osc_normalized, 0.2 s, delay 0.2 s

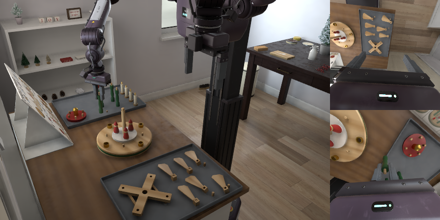R 471 -235 130, 0 0 -100, 58 -82 0, 19. L 414 398 454, 0 0 -100, 0 100 0, 110. Base. Camera 884 911 747, -49 -71 -50, -83 56 2

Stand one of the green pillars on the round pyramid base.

[0.125, 0.253, 0.031, -0.003, 0.011, -0.020, 0.99, -0.005, -0.001, 0.002, 0.000, 0.000, 0.000, -1.00, 0.000, 0.000, 0.000]
